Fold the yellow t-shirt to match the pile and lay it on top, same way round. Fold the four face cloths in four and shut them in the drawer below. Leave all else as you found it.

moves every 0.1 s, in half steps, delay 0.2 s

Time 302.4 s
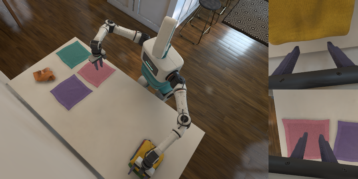C562 R446787448501600500429500430034e464739518 L522818245468585459578500438085e597751325

L500522500
L500520500502500499500
L500512500
hold
hold
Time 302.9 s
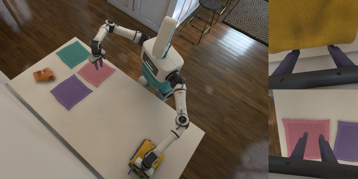C562 R446787448501600500429500430034e464739518 L522823245468586460578500438085e595754325

L501500502
L503502505
L506500508502500499500
L506500508
L508500509502500496500
L508502509
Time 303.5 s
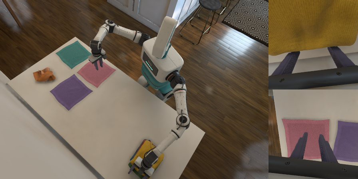C562 R446787448501600500429500430034e464739518 L523824246469587461578500438085e596753325

L506500508503500498500
L504502509
L504500509503500498500
L505502511
L504500509503500498500
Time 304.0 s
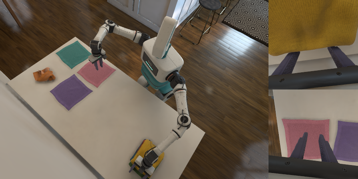C562 R446787448501600500429500430034e464739518 L524824249471588463578499438085e597753325

L506500508503500498500
L506500508503500498500
L506502508503500498500
L506500508503500498500
L504502509503500498500
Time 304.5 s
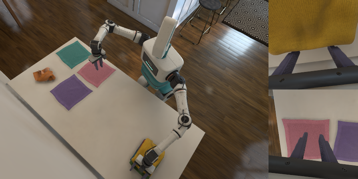C562 R446787448501600500429500430034e464739518 L526824251473590466578499437085e598752325

L504502509503500498500
L504502509503500498500
L506500508503500498500
L507500510503500498500
L504500509503500498500
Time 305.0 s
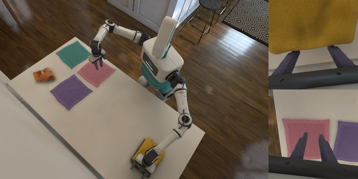C562 R446787448501600500429500430034e464739518 L527824253475591468578500437085e599752325

L504500509
L503500508503500498500
L504500507
hold
hold
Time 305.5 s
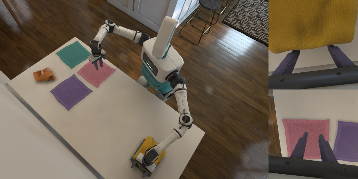C562 R446787448501600500429500430034e464739518 L528824256477593470578500437085e600751325

hold
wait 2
L497498495
L492492491
L492484491498498501500
L496478493
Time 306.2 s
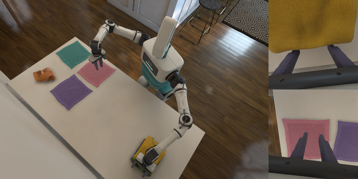C562 R446787448501600500429500430034e464739518 L528823255477593470578500437085e598751325

L499468496498500501500
L501458502497500502500
L504448507
L511442512498500501515
L512440518
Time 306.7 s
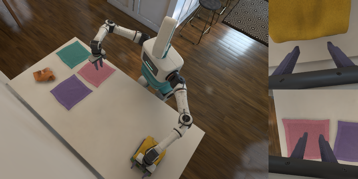C562 R446787448501600500429500430034e464739518 L527815254476592468579499438085e600748326

L519440524
L522444529
L527448532503500501520e539486507
L531456539503500498500
L533464545505500497500
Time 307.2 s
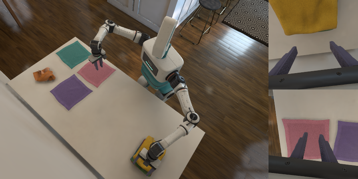C562 R446787448501600500429500430034e464739518 L532798261475591468579500438110e610744327

L536470546507500496500
L537474547508502494500
L538476549508500494500
L538476549507500496500
L538476549507500496500
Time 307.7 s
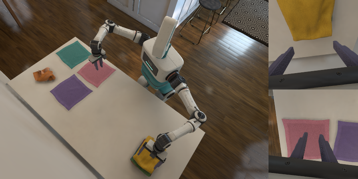C562 R446787448501600500429500430034e464739518 L542789273478593472578500438120e620746329

L538476549507500493500
L538476549507500493500
L538476549508500494500
L538476549508500494500
L538476549508500494500
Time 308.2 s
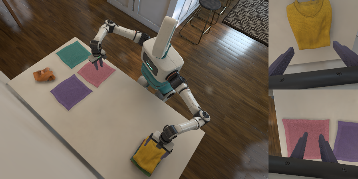C562 R446787448501600500429500430034e464739518 L553781288482596477578500438120e627749331

L536476550508500494500
L537476547507500496500
L528482537507500496500
L520488525505500497500
Re502500499 L513490520505502497500e507492503
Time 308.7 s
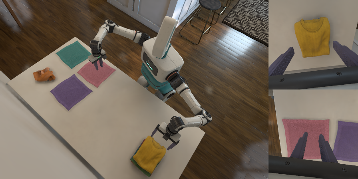C562 R446787448501600500429500430034e464739518 L563775300486598483579500438120e631752332

L511490519e506486505
L512488518503500498500e506482505
L508494512e505488504
hold
hold
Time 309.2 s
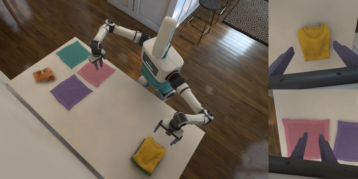C562 R446787448501600500429500430034e464739518 L566772305488598485578500438120e633750333

hold
hold
R502500499500500500511 L498500501500500500460
R504500492499502498500 L493502504502494499460
R507500486 L488504511503490501460
R510502483496502498500 L483506514504488499500
